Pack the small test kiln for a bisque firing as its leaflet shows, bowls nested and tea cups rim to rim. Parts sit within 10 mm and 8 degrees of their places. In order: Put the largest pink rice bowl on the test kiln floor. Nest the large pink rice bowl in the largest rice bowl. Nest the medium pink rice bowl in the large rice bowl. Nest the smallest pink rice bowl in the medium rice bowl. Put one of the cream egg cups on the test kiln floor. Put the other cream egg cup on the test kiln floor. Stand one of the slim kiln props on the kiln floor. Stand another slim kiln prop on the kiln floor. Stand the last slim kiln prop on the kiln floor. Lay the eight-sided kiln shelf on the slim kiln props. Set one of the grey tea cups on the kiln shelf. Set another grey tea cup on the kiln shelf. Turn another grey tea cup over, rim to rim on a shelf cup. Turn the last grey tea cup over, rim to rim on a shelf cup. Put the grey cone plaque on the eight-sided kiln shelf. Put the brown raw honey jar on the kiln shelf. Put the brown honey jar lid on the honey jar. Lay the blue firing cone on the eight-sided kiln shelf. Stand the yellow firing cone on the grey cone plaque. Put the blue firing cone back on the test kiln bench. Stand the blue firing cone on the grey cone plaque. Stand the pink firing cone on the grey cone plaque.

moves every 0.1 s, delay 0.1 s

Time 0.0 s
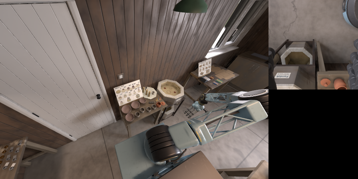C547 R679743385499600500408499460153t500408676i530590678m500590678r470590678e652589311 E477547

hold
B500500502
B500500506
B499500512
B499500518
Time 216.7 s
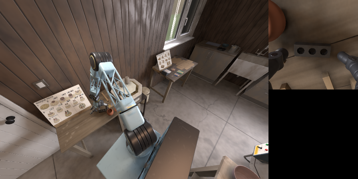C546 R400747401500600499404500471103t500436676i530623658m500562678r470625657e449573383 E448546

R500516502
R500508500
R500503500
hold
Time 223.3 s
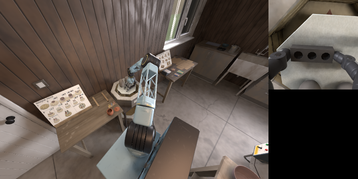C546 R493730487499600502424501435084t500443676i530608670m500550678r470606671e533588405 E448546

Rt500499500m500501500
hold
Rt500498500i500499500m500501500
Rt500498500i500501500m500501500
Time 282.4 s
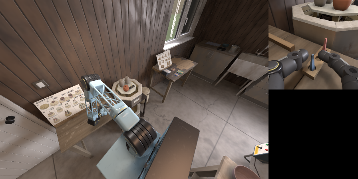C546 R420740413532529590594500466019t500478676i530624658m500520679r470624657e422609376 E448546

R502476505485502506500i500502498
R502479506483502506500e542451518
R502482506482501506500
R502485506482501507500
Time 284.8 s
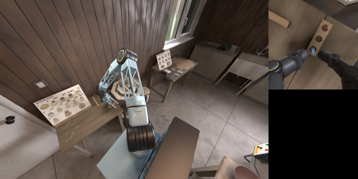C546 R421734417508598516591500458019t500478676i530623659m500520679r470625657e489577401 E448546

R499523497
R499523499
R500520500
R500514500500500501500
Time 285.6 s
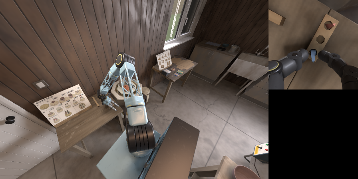C546 R421746416507599516591500458019t500478676i530623659m500520679r470625657e485585404 E448546

Rt500505499i500502498m500495499
Rt500506499m500494499
Rm500494500
Rt500505500m500495500
R500500500t500504500m500495500
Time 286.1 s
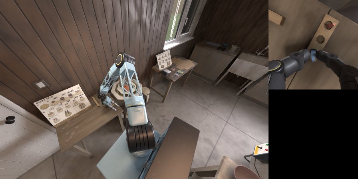C546 R421746416507598516591500458009t500483676i530622660m500515678r470625657e485585404 E448546

Rt500504500m500494500
Rt500501499i500502498m500497498r500498502
Ri500500499m500497498r500495504
Ri500499501r500494505
Rr500494505
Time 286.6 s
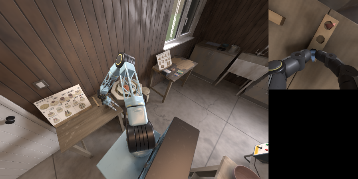C546 R421746416507598516591500458006t500484676i530621661m500513678r470623658e485585404 E448546

R500495500
R500486501
R505475505500499500500i500499500r500498502
R513464512e524475494
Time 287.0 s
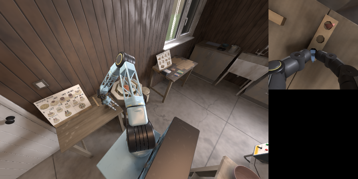C546 R421744416507598516591500458006t500484675i530620661m500513678r470617663e486583403 E448546

R521458520500499500500e534472493
R528458526i500497502
R531460530500499500500m500498499r500501499
R533462532500499500500
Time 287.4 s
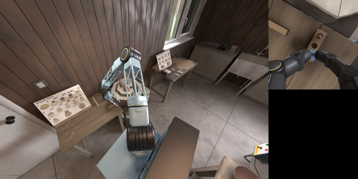C546 R428728423507598516591500459006t500484675i530618662m500513678r470616664e497572400 E448546

R534464534
R536465534499499499500r500499501
R536466534
R536467535500499500500
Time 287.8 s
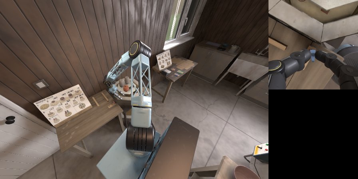C546 R442713437507599516592500461006t500484675i530616664m500513678r470617663e513563395 E448546

R536468535r500501499e536491490
R537468535500499500500e535493490
R537469536500498500500e532495491
R537471536r500499500e529497492
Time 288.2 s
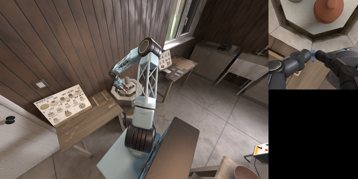C546 R457700451506599516593500462006t500484675i530616664m500513678r470617664e528559391 E448546

R538473536e527500493
R540476537500499499500
R541481539
R542488540501498500500
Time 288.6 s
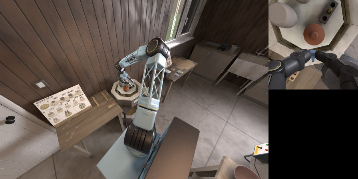C546 R472688466506599516593500464006t500484675i530616664m500513678r470615664e539558388 E448546

R541500540501498500500
R540513538501498500500
R534529533500498500500
R526543526
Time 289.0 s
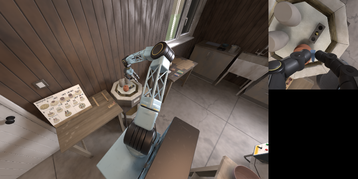C546 R487686480505599516594500466006t500484675i530616664m500513678r470615664e547566390 E448546

R517552517501499500500
R509554510501499499500
R504547504501499499500
R501537501501499500500
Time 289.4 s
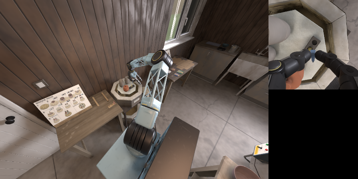C546 R497707490505599515595500469006t500484675i530616664m500513678r470615664e550580397 E448546

R500523500
hold
hold
R499500499
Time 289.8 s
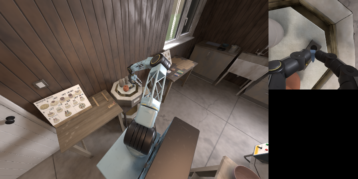C546 R498717491505599516595500470006t500484675i530616664m500513678r470615664e550586400 E448546

hold
hold
R502502502500502500500
R504504505500504500500
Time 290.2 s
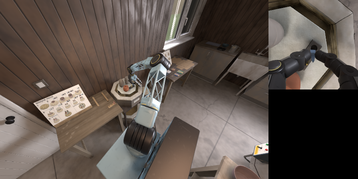C546 R498717491505599516595500469006t500484675i530616664m500513678r470615664e550586400 E448546

R504506504
R502506501500502500500
hold
hold
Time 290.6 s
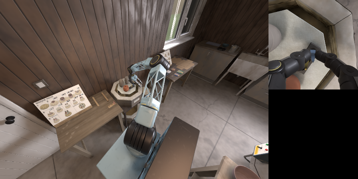C546 R499720492505599516594500466006t500484675i530616664m500513678r470615664e549588400 E448546

hold
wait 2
R499501500
R499502499
hold
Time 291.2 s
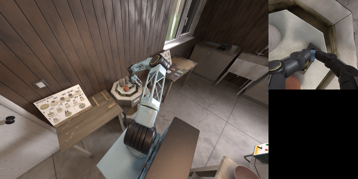C546 R499720492506599516594500465006t500484675i530616664m500513678r470615664e549588401 E448546

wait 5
R500500500
R500501500
R500503500
R500505500
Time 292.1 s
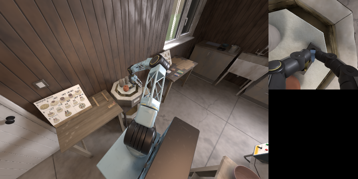C546 R499721492506599516594500465006t500484675i530616664m500513678r470615664e549589401 E448546

R500506500
R500506500
R500504500
R499502500
